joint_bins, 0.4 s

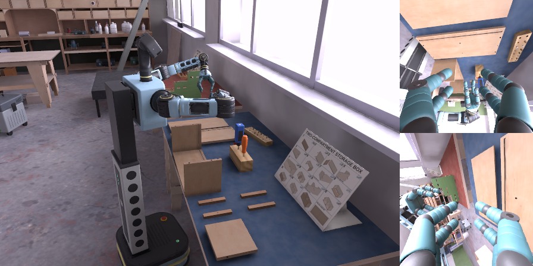R joints 95 45 -101 111 -69 22 -14, 493 39 1112, 24 85 -48, -29 -40 -87, 30, tips 18 -23 131, 19 23 131, -19 23 131, -19 -23 131. L joints 86 41 -67 63 -63 104 8, 536 199 1150, -22 -58 -79, 93 -37 1, 49, tips 18 33 131, 19 -33 131, -19 -33 131, -19 33 131. Torso joints 763. Base. Camera -414 -1467 1735, 43 79 -43, 88 -48 -1

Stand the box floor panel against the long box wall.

127 129 129 129 129 128 126 68 128 128 128 128 128 128 128 128 128 128 128 128 128 127 128 129 128 128 129 113 128 128 128 128 128 128 128 128 128 128 128 128 128 141 178 151
